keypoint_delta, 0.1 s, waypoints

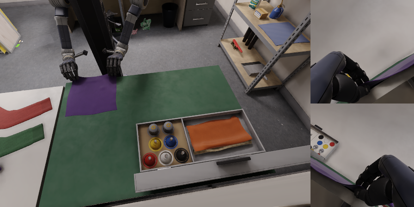R -443 621 565, 37 47 -80, 20 -88 -43, 3, tips 15 38 125, 21 56 126, 4 56 126, -13 56 122, -28 58 110. L -257 621 592, -8 47 -88, 4 88 47, 3, tips 15 -38 125, 21 -56 126, 4 -55 126, -12 -54 122, -28 -58 109. Base. Camera 638, -1 84 54, 100 1 0

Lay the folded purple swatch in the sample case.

R498501499501498500499506504t500508499i500492499m500493499r500492500l500492500 L500499500499498499500507503t500492499i500509499m499508499r500508499l500508500 B500500500
